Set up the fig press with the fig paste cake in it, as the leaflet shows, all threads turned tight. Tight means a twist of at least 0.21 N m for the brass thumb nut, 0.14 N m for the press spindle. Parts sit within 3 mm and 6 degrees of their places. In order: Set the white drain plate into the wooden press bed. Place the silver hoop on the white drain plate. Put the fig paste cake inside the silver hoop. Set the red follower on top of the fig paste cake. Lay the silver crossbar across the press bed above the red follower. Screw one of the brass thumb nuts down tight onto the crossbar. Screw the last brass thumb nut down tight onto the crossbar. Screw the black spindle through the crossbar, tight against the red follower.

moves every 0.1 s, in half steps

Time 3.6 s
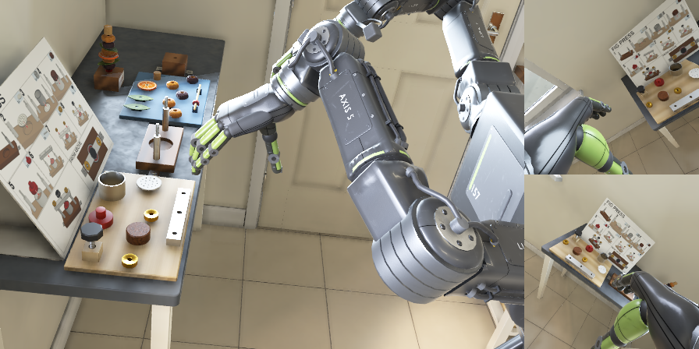C534 R538630524499600500400499499096t515488623i521606624m504606625r487607622l472604602e619590577 L507622438500600499600500501096t515512623i521394624m504394625r487393622l472396602e556598369

R503498497 L503498497
B501498501
B504492503
B508483507
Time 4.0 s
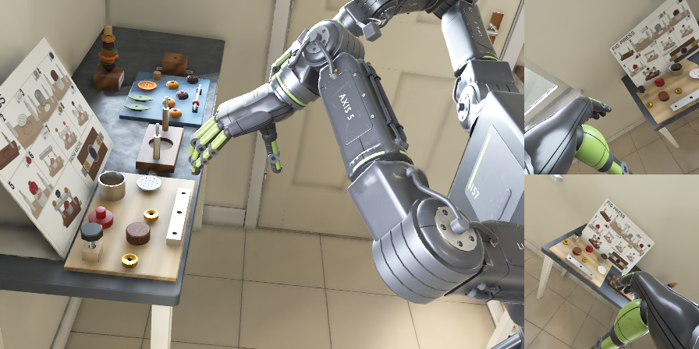C534 R537630524499600500400499498096t515488623i521606624m504606625r487607622l472604602e618590578 L506622439500600500600500501096t515512623i521394624m504394625r487393622l472396602e555598370

R497500505 B512475510
B516468513
B519461515
B522455517
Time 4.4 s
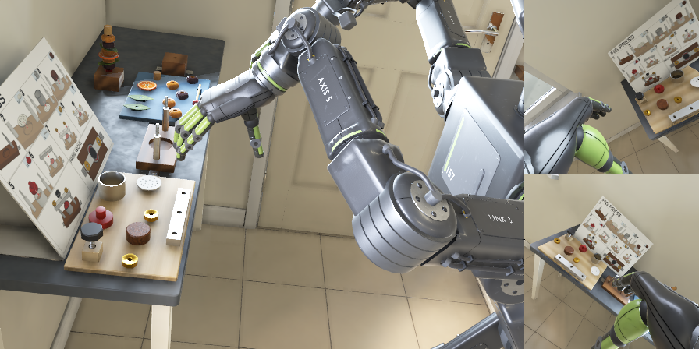C534 R526630536499600500400499494096t515488623i521606624m504606625r487607622l472604602e606590591 L499622449500600500600500506096t515512623i521394624m504394625r487393622l472396602e551598381

L501498502 B524451519
B526448521
B527445523
B528444523
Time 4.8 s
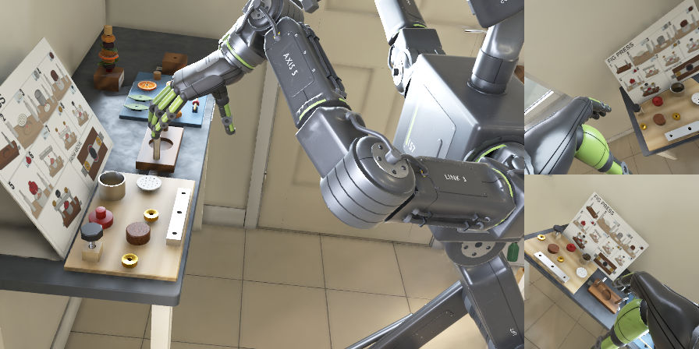C534 R511630549499600499401499488096t515488623i521606624m504606625r487607622l472604602e585589611 L488622462500600499599500511096t515512623i521394624m504394625r487393622l472396602e544598398

B528444523
B528444522
B526446521
B525449520
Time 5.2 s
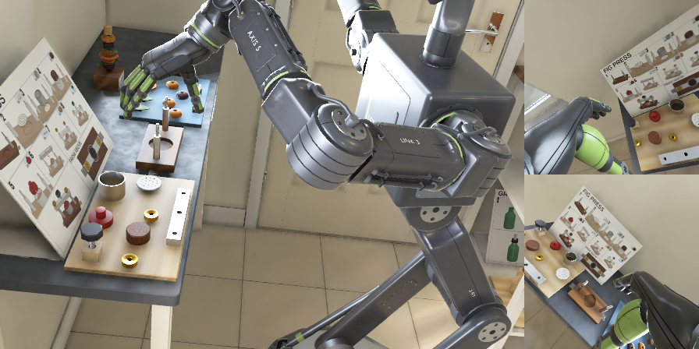C534 R489631567500600499402500481096t515488623i521606624m504606625r487607622l472604602e562589632 L473622478501600499598500519096t515512623i521394624m504394625r487393622l472396602e535598416

B523454519
B520459517
B517466514
B513473511
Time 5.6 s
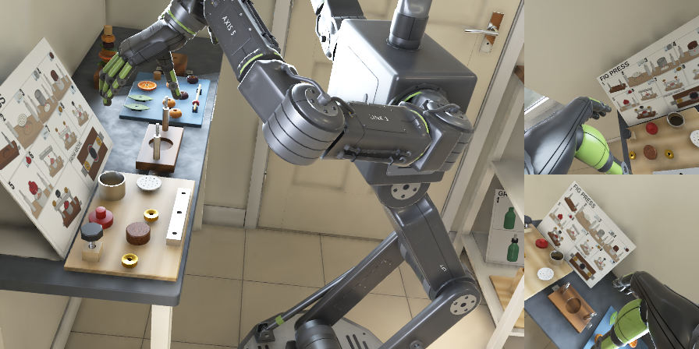C534 R474631577500600499403500476096t515488623i521606624m504606625r487607622l472604602e543589646 L463622487501600499597500524096t515512623i521394624m504394625r487393622l472396602e528598428

B509480508
B506487505
hold
hold
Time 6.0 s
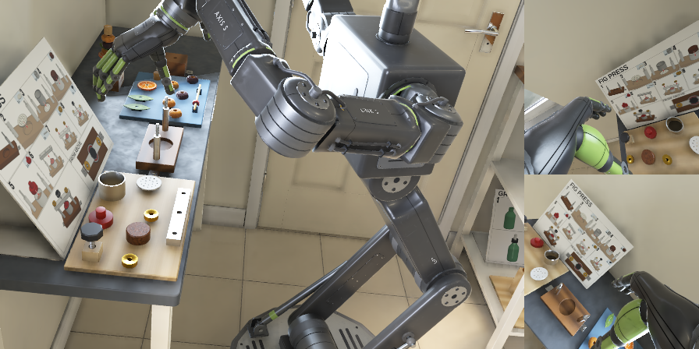C534 R471630579500600499403499475096t515488623i521606624m504606625r487607622l472604602e536589650 L461622489500600499597500525096t515512623i521394624m504394625r487393622l472396602e525598433

hold
hold
hold
hold
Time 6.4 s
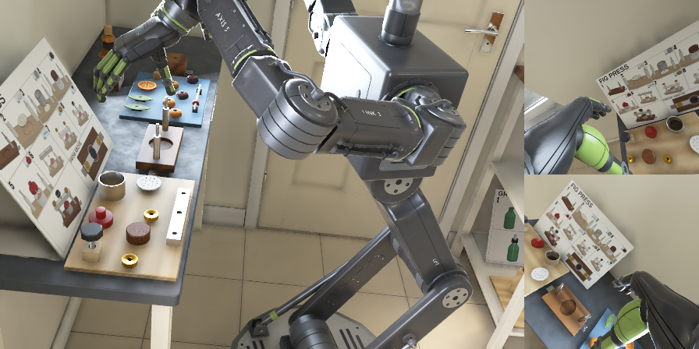C534 R471630579500600499403499475096t515488623i521606624m504606625r487607622l472604602e537590650 L461622489500600499597500525096t515512623i521394624m504394625r487393622l472396602e525598433

L502498500
R504498500500502500500
R504498504498504500500
R501500512496506500500e509512507
